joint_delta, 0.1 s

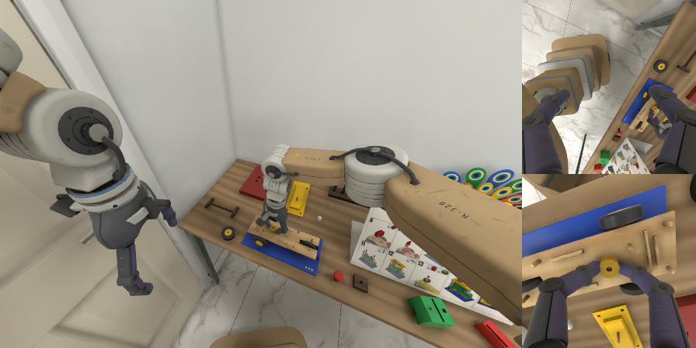R joints 84 -2 -107 54 -73 4 108, 446 -99 830, 0 1 -100, 77 64 0, 17, tips 0 -17 145, 0 17 145. L joints 135 21 -98 128 -70 36 16, 270 150 1095, 1 0 -100, 100 -8 1, 100, tips 0 59 146, 0 -58 146. Torso joints 523. Base. Head -7 41. Camera 104 -10 1400, 75 -9 -66, -12 -99 0

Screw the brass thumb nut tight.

R495503515498492487777485t500524488i500464480 L501500500499499502499499t500500500i500500500 T499 B500500500
